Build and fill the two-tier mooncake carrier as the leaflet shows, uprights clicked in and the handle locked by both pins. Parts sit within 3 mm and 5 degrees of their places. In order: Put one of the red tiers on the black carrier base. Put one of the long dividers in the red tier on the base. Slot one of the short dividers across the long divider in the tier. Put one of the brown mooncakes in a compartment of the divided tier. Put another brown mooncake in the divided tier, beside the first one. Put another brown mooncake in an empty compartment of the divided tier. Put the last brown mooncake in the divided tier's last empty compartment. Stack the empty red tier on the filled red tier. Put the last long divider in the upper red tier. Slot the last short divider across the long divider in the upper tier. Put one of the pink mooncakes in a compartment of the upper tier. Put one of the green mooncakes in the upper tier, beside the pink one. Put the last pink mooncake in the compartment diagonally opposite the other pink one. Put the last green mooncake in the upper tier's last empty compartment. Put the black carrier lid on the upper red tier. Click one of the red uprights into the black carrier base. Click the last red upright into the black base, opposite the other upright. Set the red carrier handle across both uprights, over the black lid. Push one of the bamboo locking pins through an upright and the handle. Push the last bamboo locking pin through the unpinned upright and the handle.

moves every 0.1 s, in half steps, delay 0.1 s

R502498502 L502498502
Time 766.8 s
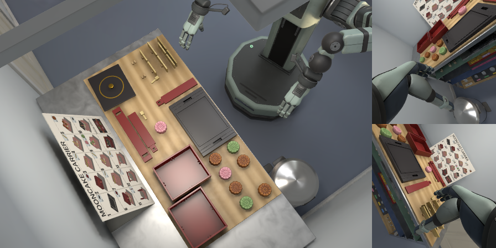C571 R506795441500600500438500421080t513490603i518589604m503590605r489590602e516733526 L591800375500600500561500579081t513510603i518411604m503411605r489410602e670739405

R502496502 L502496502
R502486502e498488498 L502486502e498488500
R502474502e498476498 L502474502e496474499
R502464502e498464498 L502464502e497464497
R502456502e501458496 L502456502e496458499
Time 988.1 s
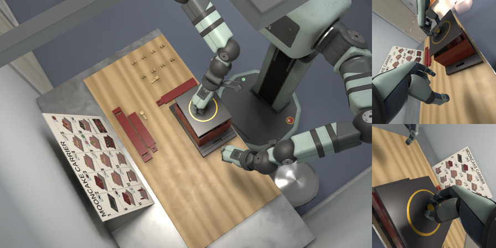C571 R514795370502600507433507426013t512525605i520550605m504551605r491537547e500708429 L537793322500600500587500451037t513495605i513427605m505464562r492466555e620718325

R500506502498496500500
R502516502498492500500
R501518504498494500500e485522501
R499514504
R499508504
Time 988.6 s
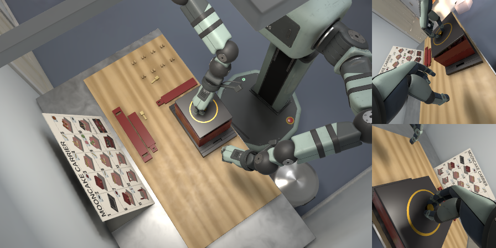C571 R515799369502600506436506423013t512525605i520550605m504551605r491537547e498711429 L537793322500600500587500451037t513495605i513427605m505464562r492466555e620718325

R500504500500500500500
R501500496
R499500494498500500500
R498502498496500501500
R500506502492500500500
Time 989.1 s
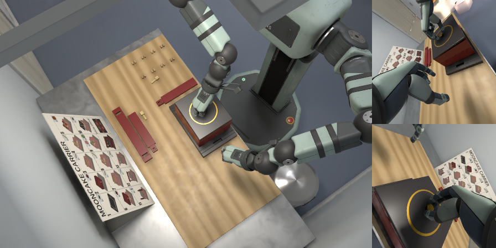C571 R514800368502600505436505423013t512525605i520550605m504551605r491537547e498712428 L537793322500600500587500451037t513495605i513427605m505464562r492466555e620718325

R501508506491500502500
R503508507491500502500
R503504507
R500500508
hold
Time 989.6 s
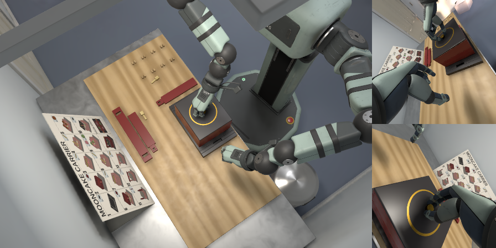C571 R514802369501600500436500423013t512525605i520549605m504551605r491537547e497713429 L537793322500600500587500451037t513495605i513427605m505464562r492466555e620718325

hold
Rt500515495i498492497
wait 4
R501498506
hold
hold
R499498504
hold
R499500504t500508498i499496498m500496498
Rt500501500i500500501m500499500
Rt500499500i500501500m500501500
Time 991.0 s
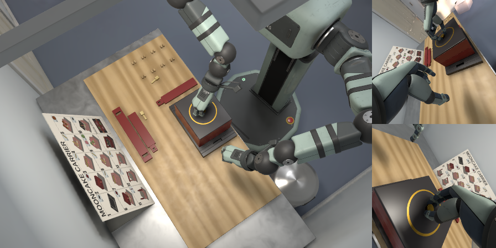C571 R514802369501600499436500423016t512523605i520551606m504552606r491537547e496713429 L537793322500600500587500451037t513495605i513427605m505464562r492466555e620718325

Rm500501500
Rt500499500i500501500m500501500
Ri500501500m500501500
Rt500495500i500505500m500506500
Rt500491499i500512499m500510499r500499504
Rt501489499i500512499m501510499r500497505
Rt501491499i500507500m501505500r500498505
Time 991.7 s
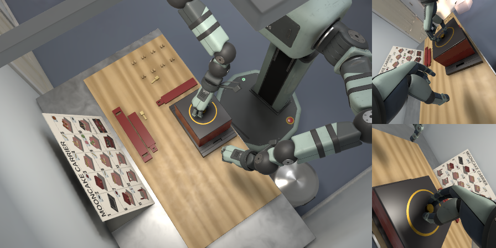C571 R514802369501600500436500423033t512515604i520561605m505561605r492535550e496713429 L537793322500600500587500451037t513495605i513427605m505464562r492466555e620718325

Rt500498500i500502500r500499504
Rt500503501r500500504
R502490502
R502476502
R499466506498496500500
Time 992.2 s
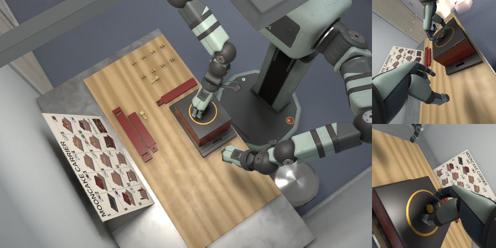C571 R514800369501600500436500423035t513515605i520563605m505563605r492534555e497712429 L537793322500600500587500451037t513495605i513427605m505464562r492466555e620718325

R498466508498488500500t500501500
R497468512498482500500
R495474513498482500500
R496482509500488500500
hold
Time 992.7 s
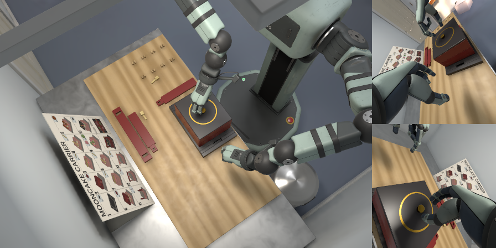C571 R513793371501600499447499415034t513516605i520563605m505563605r491534555e493708438 L537793323500600500587500451037t513495605i513427605m505464562r492466555e620718325

hold
hold
hold
hold
Rt500497500i500504501m500501500r500499501
